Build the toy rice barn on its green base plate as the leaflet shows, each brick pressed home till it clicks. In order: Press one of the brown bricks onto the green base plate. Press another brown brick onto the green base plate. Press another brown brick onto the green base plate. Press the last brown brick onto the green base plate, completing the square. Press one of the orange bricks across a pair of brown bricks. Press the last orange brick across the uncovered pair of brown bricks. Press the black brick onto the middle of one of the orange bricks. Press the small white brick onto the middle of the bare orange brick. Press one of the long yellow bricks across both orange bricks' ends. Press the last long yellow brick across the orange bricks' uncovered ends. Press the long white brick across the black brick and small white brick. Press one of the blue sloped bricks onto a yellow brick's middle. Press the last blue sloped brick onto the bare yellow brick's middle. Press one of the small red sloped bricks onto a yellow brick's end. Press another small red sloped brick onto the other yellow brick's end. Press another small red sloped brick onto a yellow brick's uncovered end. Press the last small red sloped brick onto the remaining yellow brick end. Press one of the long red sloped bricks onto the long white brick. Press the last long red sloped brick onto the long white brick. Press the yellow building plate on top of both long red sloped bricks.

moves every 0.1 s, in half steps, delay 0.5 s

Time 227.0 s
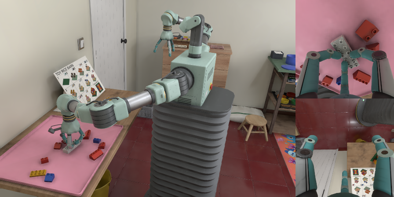C526 R537618686500600500431500428142t500418647i571541647m429541647e603581693 L413694505500600500409500542022t500523633i515491633m485491632e464623458

L541430648500568500500
L544436656500572500500
L543450658500574500500
L545466657500574500500
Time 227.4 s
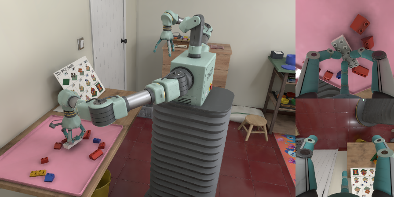C526 R537618686500600500431500428142t500418647i571541647m429541647e603581693 L414689510500600500413500549022t500523633i515491633m485491632e463620459

L543480658500574500500
L543490658500574500500
L543496658502574499500
L544498656502574499500
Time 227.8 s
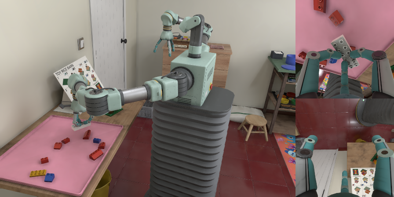C526 R537618686500600500431500428142t500418647i571541647m429541647e603581693 L421677533500600500436500577022t500523633i515491633m485491632e456615472

L544498656503574500500
L544498653503572500500
L542498650503570500500
L537500633500562500500
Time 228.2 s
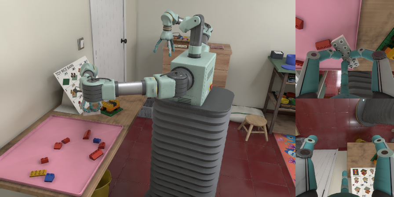C526 R537618687500600500431500428142t500418647i571541647m429541647e603581693 L429673560500600499475501597022t500523633i515491633m485491632e449611493

L530506608501552502500
L523510576501538502500
L513516543503522500500
L507514520502510499500
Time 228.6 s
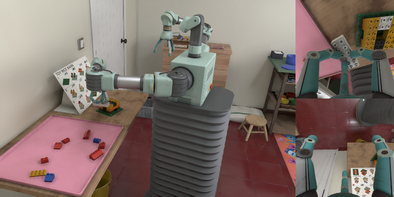C526 R537618687500600500431500428142t500418647i571541647m429541647e603581693 L436673587500600500519500598022t500523633i515491633m485491632e448610518

L504510505
L502504499501502502500
hold
hold
